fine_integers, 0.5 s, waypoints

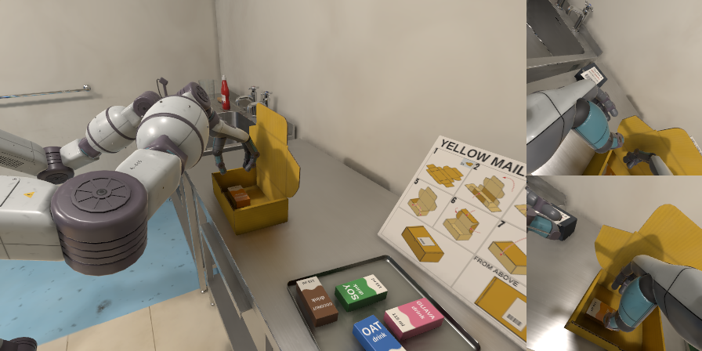R 840 71 118, 1 -1 -100, 100 -2 1, 56, tips 21 20 153, 30 96 154, 6 96 154. L 840 241 202, 50 -83 -25, -76 -55 33, 40, tips 21 -28 153, 30 -88 154, 5 -88 155. Base. Camera 579 -737 523, 36 81 -46, 91 -41 -2
83964,7103,11783,22395,21902,-29,5583,2121,1969,15303,2952,9614,15429,576,9571,15412,83976,24054,20177,18912,-6696,11989,3957,2129,-2817,15333,2997,-8819,15404,543,-8809,15454,0,0,0

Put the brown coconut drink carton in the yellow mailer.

83993,7048,12802,22395,21911,-82,5668,2136,1864,15307,2947,9690,15426,580,9596,15408,84000,24028,20196,18911,-6697,11994,4004,2141,-2845,15324,2992,-8771,15417,546,-8810,15449,4,-15,-8
